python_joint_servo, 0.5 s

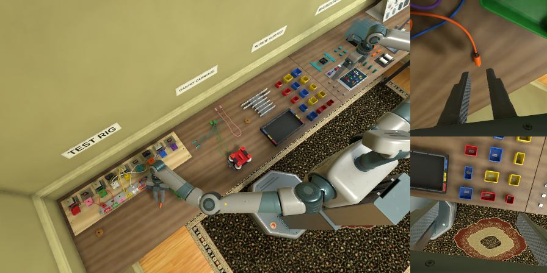R joints -5 124 16 113 124 -85 27, 439 -458 403, 0 0 -100, 0 -100 0, 128. L joints 59 56 -52 45 40 -103 -62, 519 802 65, -40 39 -83, -70 -72 0, 26. Torso joints 694. Base. Camera 243 668 1353, 32 -24 -92, -59 -81 0
right.servo_j([-0.090, 2.161, 0.271, 1.968, 2.173, -1.482, 0.476])
right.gripper.move(0.128)
left.servo_j([1.031, 0.974, -0.904, 0.784, 0.703, -1.794, -1.090])
left.gripper.move(0.026)
torso.move(0.694)
base.move(0.000, 0.000, 0.000)

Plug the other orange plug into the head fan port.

left.servo_j([1.027, 0.967, -0.904, 0.769, 0.700, -1.782, -1.092])
